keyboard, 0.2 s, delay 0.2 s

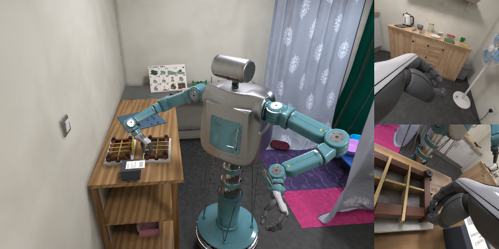R -281 948 1411, 0 100 0, 87 0 -49, 18, tips 15 31 124, 24 64 125, 6 63 125. L 292 799 682, -69 57 -45, -54 0 84, 13, tips 15 -33 124, 21 -61 125, 4 -61 125. Base. Camera 1020, -1 47 88, 100 1 0

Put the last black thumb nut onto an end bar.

R> d1 f1 x15 L> x1
